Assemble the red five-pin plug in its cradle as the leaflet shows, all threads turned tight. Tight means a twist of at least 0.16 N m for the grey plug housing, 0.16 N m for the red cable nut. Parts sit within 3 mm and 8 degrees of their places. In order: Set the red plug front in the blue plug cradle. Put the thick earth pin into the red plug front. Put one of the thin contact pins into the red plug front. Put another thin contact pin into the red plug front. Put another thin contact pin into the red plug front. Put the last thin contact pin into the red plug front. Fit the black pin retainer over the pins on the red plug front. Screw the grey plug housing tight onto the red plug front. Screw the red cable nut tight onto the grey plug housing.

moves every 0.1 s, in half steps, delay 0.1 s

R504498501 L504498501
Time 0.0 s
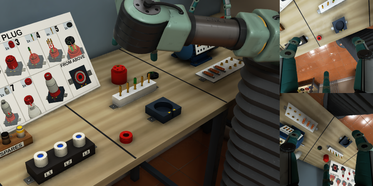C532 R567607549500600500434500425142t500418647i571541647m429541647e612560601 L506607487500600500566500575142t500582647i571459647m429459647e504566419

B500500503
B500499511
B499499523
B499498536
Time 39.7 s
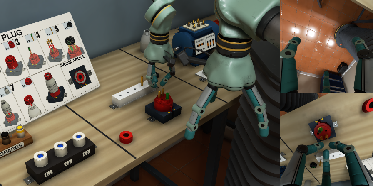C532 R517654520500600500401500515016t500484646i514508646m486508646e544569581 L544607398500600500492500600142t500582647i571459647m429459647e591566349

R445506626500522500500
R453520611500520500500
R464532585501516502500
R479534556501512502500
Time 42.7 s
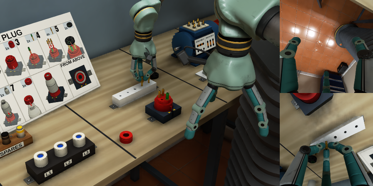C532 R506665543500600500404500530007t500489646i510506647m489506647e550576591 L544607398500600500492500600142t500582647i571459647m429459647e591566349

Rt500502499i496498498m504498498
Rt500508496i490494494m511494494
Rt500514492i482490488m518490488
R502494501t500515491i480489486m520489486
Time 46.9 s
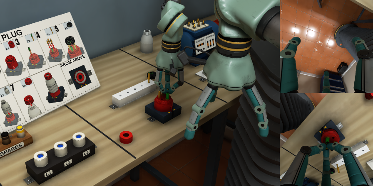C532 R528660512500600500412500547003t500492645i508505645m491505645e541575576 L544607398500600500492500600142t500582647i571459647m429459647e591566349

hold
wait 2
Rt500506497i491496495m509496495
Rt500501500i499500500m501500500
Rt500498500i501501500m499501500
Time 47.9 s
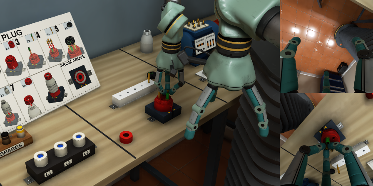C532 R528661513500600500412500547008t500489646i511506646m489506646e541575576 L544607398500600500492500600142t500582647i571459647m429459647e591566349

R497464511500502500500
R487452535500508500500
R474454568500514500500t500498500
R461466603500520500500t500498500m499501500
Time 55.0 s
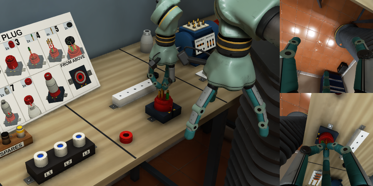C532 R523654507500600501445500583004t500490646i508505646m491505646e539574572 L544607398500600500492500600142t500582647i571459647m429459647e591566349

R503538503
R503522503
hold
hold
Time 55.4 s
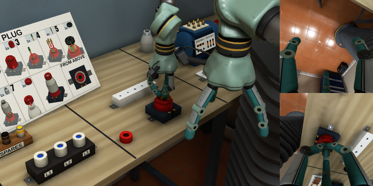C532 R523660508500600500445500583004t500490646i508505646m491505646e539577572 L544607398500600500492500600142t500582647i571459647m429459647e591566349

hold
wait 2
Rt500503499i496497498m505498498
Rt500501500i499500500m501500500
Rt500498500i501501500m499501500
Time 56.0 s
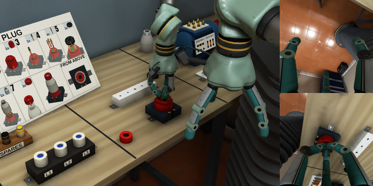C532 R523661508500600500445500583004t500490646i509505646m491505646e539577572 L544607398500600500492500600142t500582647i571459647m429459647e591566349

Rt500497500i502502500m498501500
Ri502501499m498501499
hold
hold
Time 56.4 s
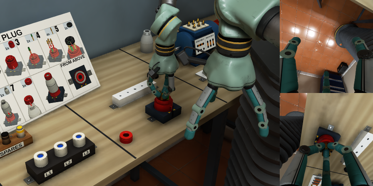C532 R523661508500600501445500583009t500487647i511506646m489506646e539577572 L544607398500600500492500600142t500582647i571459647m429459647e591566349

Ri501501500
R502486501t500492500i507504501m493504501
R502464506t500483500i515509501m485509501
R501448525t500477500i520512501m480512501
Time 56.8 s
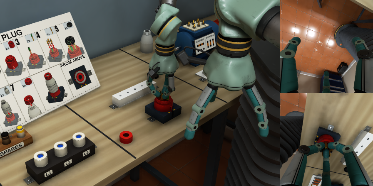C532 R523660508500600501445500583013t500485647i512507646m488507646e539577572 L544607398500600500492500600142t500582647i571459647m429459647e591566349

R498448557i516509500
R495464593
R492484623
R491504642
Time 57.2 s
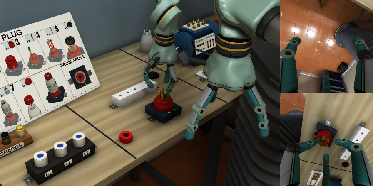C532 R522654514500600500445500583056t500463647i531518647m469518647e542572578 L544607398500600500492500600142t500582647i571459647m429459647e591566349

R491516648
R491526648
R491532648
R492538646
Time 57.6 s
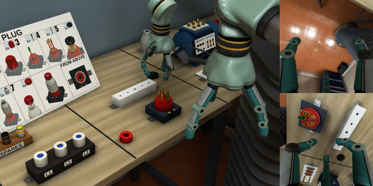C532 R520655535500600500445500583059t500462647i532518647m468518647e552573594 L544607398500600500492500600142t500582647i571459647m429459647e591566349

R492542646
R493550643
R492554640
R494560624500498500500
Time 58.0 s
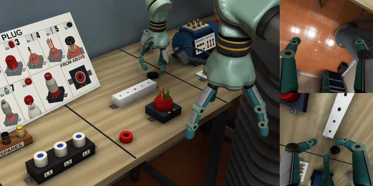C532 R519663560500600500445500583059t500462647i532518647m468518647e566577608 L544607398500600500492500600142t500582647i571459647m429459647e591566349

R496560601e527522521
R497548570e511518509
R500530537e503514503
R501512516e500508500
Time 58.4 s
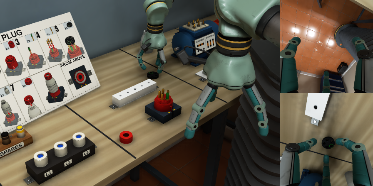C532 R518672575500600500444500583059t500462647i532518647m468518647e570581611 L544607398500600500492500600142t500582647i571459647m429459647e591566349

hold
hold
hold
hold
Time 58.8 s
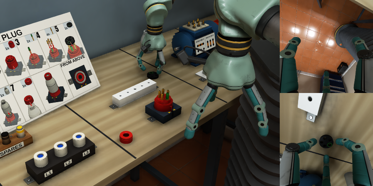C532 R517673577500600500444500583059t500462647i532518647m468518647e570581611 L544607398500600500492500600142t500582647i571459647m429459647e591566349

R502498499
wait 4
R503496497
R503496495
hold
R501498498
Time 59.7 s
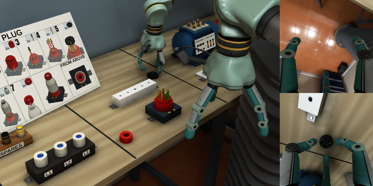C532 R518673576500600500444500583059t500462647i532518647m468518647e570581611 L544607398500600500492500600142t500582647i571459647m429459647e591566349

hold
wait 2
R502510499
R502522499
R502536499
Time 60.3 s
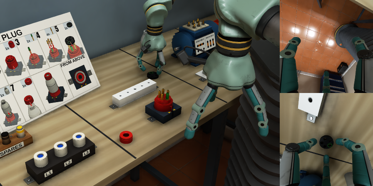C532 R517673576500600500444500583059t500462647i532518647m468518647e569581611 L544607398500600500492500600142t500582647i571459647m429459647e591566349

R500540500t500504500i496498500m504498500
R500530500t500505500m505497500
Rt500505500i495498500m505497500
Rt500505500i495498500m505497500
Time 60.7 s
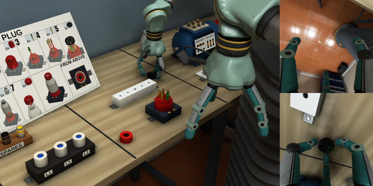C532 R517679576500600500444500583051t500466647i529517647m471517647e568584610 L544607398500600500492500600142t500582647i571459647m429459647e591566349

Rt500501500i499499500m502499500
Rt500509497i489493496m512493496
Rt500519493i477486489m524486488
R502500499t500526488i469482482m532482481
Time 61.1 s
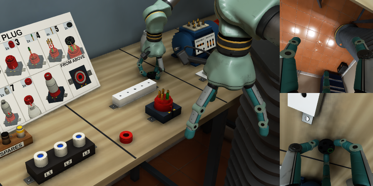C532 R517680576500600500444500583045t500469646i526515646m474515647e568584610 L544607398500600500492500600142t500582647i571459647m429459647e591566349

R502494499500504500500t500524489i472484484m530483483
R502468493500522500500t500522491i474486486m527484485
R504438484500546500500t500520492i475487487m526484486
R506412463500576500500m525484487
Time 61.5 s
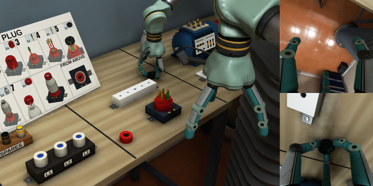C532 R517678576500600500448500586041t500472645i525514646m475515646e568583610 L544607398500600500492500600142t500582647i571459647m429459647e591566349

R510400441500602500500t500519492i476487488
R514400417500618500500m525485487
R514404402500626500500
R513412394500630500500e461468465
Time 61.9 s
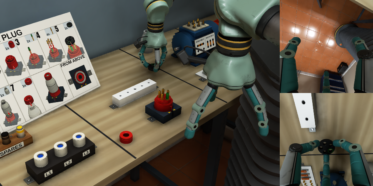C532 R518664567500600500497500600041t500471646i525514646m475515646e568579610 L544607398500600500492500600142t500582647i571459647m429459647e591566349

R514418388500632500500e452472456
R514426383500632500500
R517432379500632500500
R518440376500632500500t500518493i476488489m524485488
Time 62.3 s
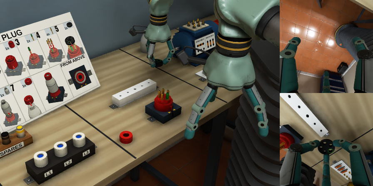C532 R520653552500600500554500584041t500471646i525514646m475515646e563575605 L544607398500600500492500600142t500582647i571459647m429459647e591566349

R517448372500632500500
R519462370499632498500
R518476368499630498500
R518500374500628500500i477488489
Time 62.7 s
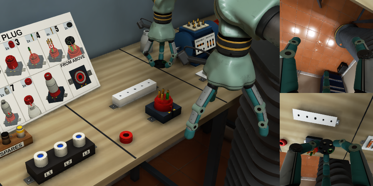C532 R522644530500600500597500522041t500471646i524514646m475514646e550575592 L544607398500600500492500600142t500582647i571459647m429459647e591566349

R516524383500624500500m524486488
R514552411498614501500
R510568441498598501500
R506558471498568501500
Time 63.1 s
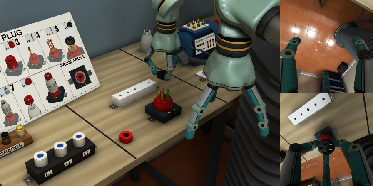C532 R524648513500600500592500460041t500471646i524514646m475514646e543583580 L544607398500600500492500600142t500582647i571459647m429459647e591566349

hold
hold
hold
hold
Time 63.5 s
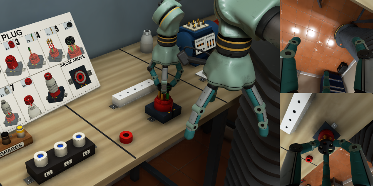C532 R524654511500600500580500440041t500471646i524514646m475514646e542587578 L544607398500600500492500600142t500582647i571459647m429459647e591566349

hold
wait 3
R502498506
hold
hold
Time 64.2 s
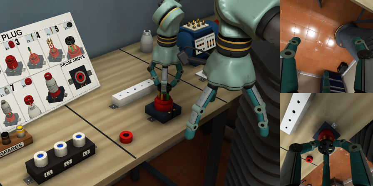C532 R524655511500600500580500440041t500471646i524514646m475514646e542588579 L544607398500600500492500600142t500582647i571459647m429459647e591566349

hold
hold
R502508501
R502516501500502500500
R503524503
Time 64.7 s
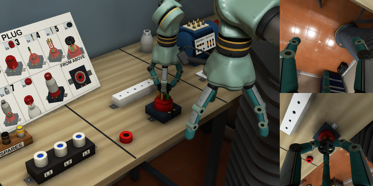C532 R524656511500600500580500440041t500471646i524514646m475514646e542588579 L544607398500600500492500600142t500582647i571459647m429459647e591566349

R503526503
R503532503
R502534501
R502528501
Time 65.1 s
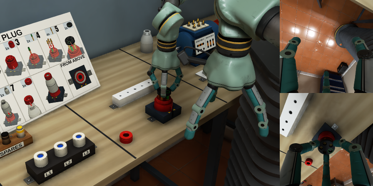C532 R524660511500600500580499440041t500471646i524514646m475514646e543591579 L544607398500600500492500600142t500582647i571459647m429459647e591566349

hold
R501506502
hold
hold
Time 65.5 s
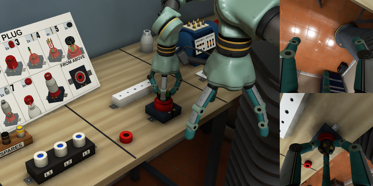C532 R524663511500600500580500440041t500471646i524514646m475514646e543593578 L544607398500600500492500600142t500582647i571459647m429459647e591566349

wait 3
Rt500509497i488494495m513493495
Rt500499500i499500500m501500500
Rt500498500i501501500m499501500
Rt500498500i502501500m498501500
hold
hold
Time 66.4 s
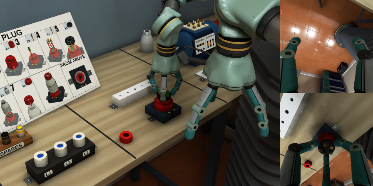C532 R524663511500600500580500440047t500469646i527516646m473516646e543593578 L544607398500600500492500600142t500582647i571459647m429459647e591566349

R503484503t500492500i507504500m493504500
R504456505501496502500t500489500i510506500m490505500
R500436523501486502500t500489500
R497430555501468502500m495503500
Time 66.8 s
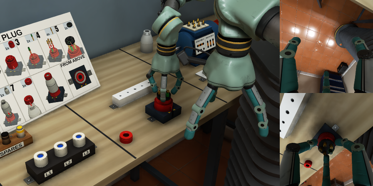C532 R524660511500600500580500440062t500461646i533520646m466520646e543590579 L544607398500600500492500600142t500582647i571459647m429459647e591566349

R494442593502448501500
R490454626502434501500t500499501i501500501
R488466645504424501500
R487476656504422501500
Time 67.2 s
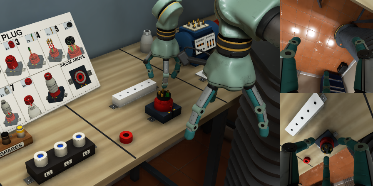C532 R523652522499600501591501458070t500457646i537522646m463521646e547583588 L544607398500600500492500600142t500582647i571459647m429459647e591566349

R487482658504420501500
R488486660504420501500
R488488660504418501500
R486492660506418500500e582476568
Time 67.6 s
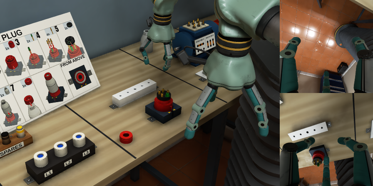C532 R521649549498600502600502504070t500456647i537522647m463522646e563577606 L544607398500600500492500600142t500582647i571459647m429459647e591566349

R488494660506418500500
R486496660506418500500
R488496660508418500500
R488498660508418500500
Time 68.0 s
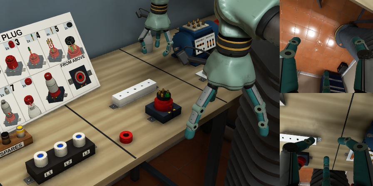C532 R518648573497600504589501545070t500457647i537522647m463522646e576575615 L544607398500600500492500600142t500582647i571459647m429459647e591566349

R487498658508418500500
R487500658508418500500
R487502658508418500500
R487504658510418499500
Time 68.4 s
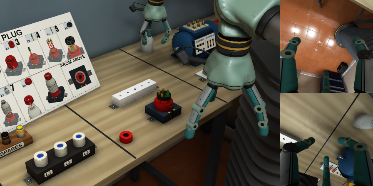C532 R516648594495600505567499575070t500457647i537522647m463522646e583576619 L544607398500600500492500600142t500582647i571459647m429459647e591566349

R487506658510418497500
R487508658510418497500
R488512647510422497500
R491516627510432497500e481502491
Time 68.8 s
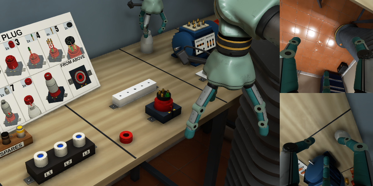C532 R513650622493600507525495597070t500457647i537522647m463522646e586577621 L544607398500600500492500600142t500582647i571459647m429459647e591566349

R494514595508448498500
R498508557
hold
R502498508502494501500
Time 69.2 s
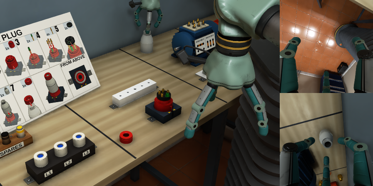C532 R512653637493599508498492600070t500457647i537522647m463522646e584578620 L544607398500600500492500600142t500582647i571459647m429459647e591566349

hold
hold
hold
hold
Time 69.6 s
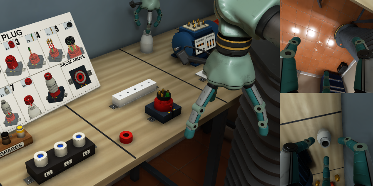C532 R512653637492599509497491600070t500457647i537522647m463522646e585578620 L544607398500600500492500600142t500582647i571459647m429459647e591566349

hold
R501496498
R503496495
R502494493
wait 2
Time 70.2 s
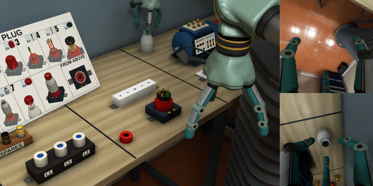C532 R512652637492599509497491600070t500457647i537522647m463522646e585577620 L544607398500600500492500600142t500582647i571459647m429459647e591566349

hold
R504522499
R504546499
R504572499
R502584499
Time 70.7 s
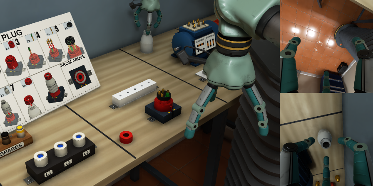C532 R512656637492599509497491600070t500457647i537522647m463522646e584579620 L544607398500600500492500600142t500582647i571459647m429459647e591566349

R502586499
R501580498t500504500i496498500m503498500
R503556497t500510500i495497500m508495500
R503530497t500505500m504498500
